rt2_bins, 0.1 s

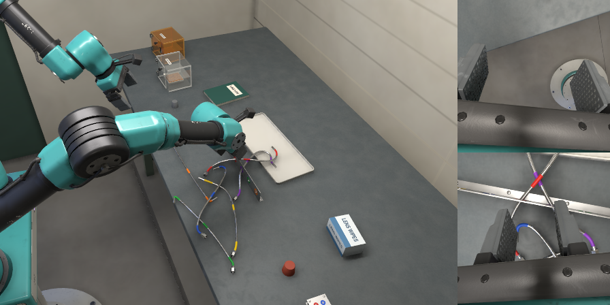R 776 -15 96, 49 20 -85, 41 -91 2, 44. L 499 217 194, 48 0 -88, -36 -91 -20, 94. Camera 429 -876 953, 26 68 -69, 95 -32 4

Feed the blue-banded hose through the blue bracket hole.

0 124 127 115 128 131 130 136 128 128 128 128 128 128 0
